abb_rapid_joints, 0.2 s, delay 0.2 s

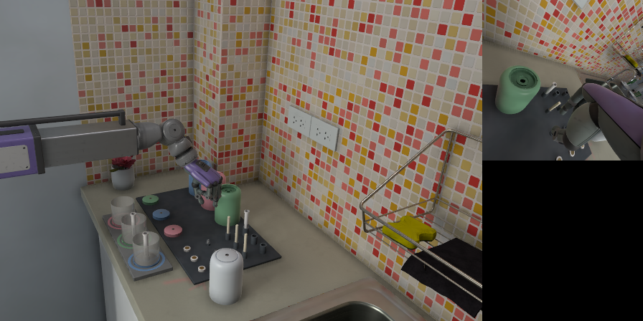R joints 19 89 207 -28 -65 52, 762 -315 125, -1 0 -100, 44 -90 -1, 10, tips 15 27 122, 15 68 123, 7 36 87, -9 31 78, -18 32 70. Torso joints 656. Base. Camera -36 -1105 746, 70 59 -40, 66 -75 5
MoveAbsJ [18.9,89.2,206.9,-28.1,-64.5,51.9], vmax, fine, tool0;
g_MoveTo 9.9;
Set_thumb [14.5,27.2,121.6];
Set_index [15.0,67.9,122.7];
Set_middle [6.7,36.3,86.7];
Set_ring [-8.6,31.0,78.1];
Set_little [-18.4,32.4,70.1];
Set_torso [656.1];
Set_base [0.0,0.0,0.0];

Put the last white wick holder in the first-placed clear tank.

MoveAbsJ [22.1,88.9,291.8,-25.0,-60.5,44.9], vmax, fine, tool0;
g_MoveTo 10.3;
Set_thumb [14.8,27.9,121.6];
Set_index [14.8,67.8,122.7];
Set_ring [-8.6,30.9,77.7];
Set_little [-18.1,32.6,70.7];
Set_base [-0.1,-0.1,0.0];
